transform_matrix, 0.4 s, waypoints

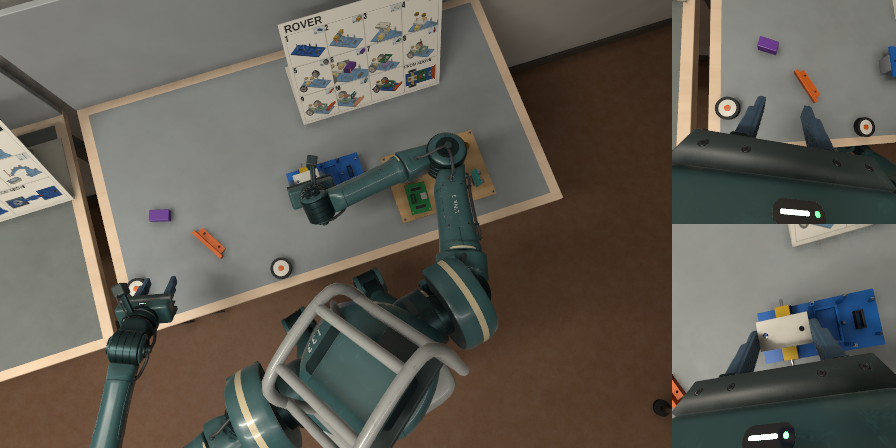R 471 -96 902, 54 -11 -83, -19 -98 0, 67. L 402 332 973, 56 -25 -79, -41 -91 0, 50. Base. Camera 167 -7 2008, 15 -9 -99, -49 -87 0
right matrix: 0.819 -0.189 0.542 0.471 -0.156 -0.982 -0.107 -0.096 0.552 0.004 -0.834 0.902; gripper: 0.067
left matrix: 0.715 -0.412 0.564 0.402 -0.326 -0.911 -0.252 0.332 0.618 -0.004 -0.786 0.973; gripper: 0.050
base: 0.000 0.000 0.000

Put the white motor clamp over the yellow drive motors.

right matrix: 0.819 -0.185 0.543 0.471 -0.154 -0.983 -0.104 -0.096 0.553 0.002 -0.833 0.902; gripper: 0.057
left matrix: 0.715 -0.412 0.564 0.402 -0.326 -0.911 -0.252 0.331 0.618 -0.004 -0.786 0.973
